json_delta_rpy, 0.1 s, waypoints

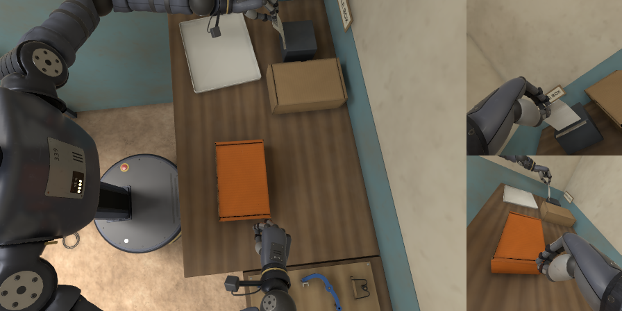R 542 -187 139, -17 26 -95, 41 90 17, 0, tips 15 42 124, 24 50 125, 6 50 125, -10 42 60, -21 40 55. L 668 447 183, 71 -1 -71, -71 2 -71, 0, tips 15 -42 123, 23 -53 125, 5 -53 124, -10 -43 56, -22 -42 51. Base. Camera 474 -149 902, 3 23 -97, 99 -12 0

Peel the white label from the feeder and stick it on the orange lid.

{"right": {"position": {"x": 0.0, "y": 0.5, "z": -0.4}, "rotation": {"roll": 0.0, "pitch": 0.2, "yaw": -0.1}, "thumb": {"thumb_x": 0.1, "thumb_y": 3.1, "thumb_z": -0.7}, "index": {"index_x": -1.0, "index_y": -1.4, "index_z": -0.1}, "middle": {"middle_x": -0.1, "middle_y": -1.9, "middle_z": -1.2}, "ring": {"ring_x": -0.1, "ring_y": 0.1, "ring_z": -0.1}, "little": {"little_x": 0.7, "little_y": 0.0, "little_z": -0.7}}, "left": {"position": {"x": -20.8, "y": -44.8, "z": 20.7}, "rotation": {"roll": -0.4, "pitch": 0.2, "yaw": -0.1}, "thumb": {"thumb_x": 1.4, "thumb_y": -8.7, "thumb_z": -3.1}, "index": {"index_x": -1.2, "index_y": 5.7, "index_z": -2.4}, "middle": {"middle_x": -0.1, "middle_y": 4.0, "middle_z": -2.0}, "ring": {"ring_x": 0.5, "ring_y": 0.9, "ring_z": 1.2}, "little": {"little_x": 0.7, "little_y": 0.8, "little_z": 0.5}}, "base": {"forward": 0.0, "left": 0.0, "turn_left": -0.1}}
